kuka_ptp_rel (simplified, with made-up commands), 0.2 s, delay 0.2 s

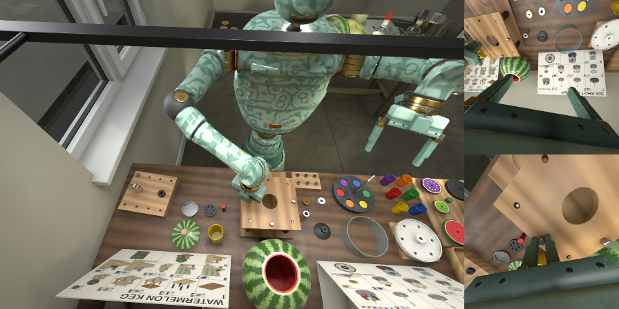R joints 99 25 -110 88 -111 85 -115, 509 -127 149, 0 -1 -100, 49 87 -1, 14. L joints 110 62 -75 119 124 -106 71, 473 249 421, 47 -16 -87, 34 94 1, 110. Torso joints 361. Base. Camera 810 -176 877, -56 -2 -83, -5 100 1

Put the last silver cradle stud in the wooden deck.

R: PTP_REL {A1 0.20, A2 0.20, A3 0.01, A4 0.37, A5 0.01, A6 0.11, A7 0.10}
R: GRIP(36.2)
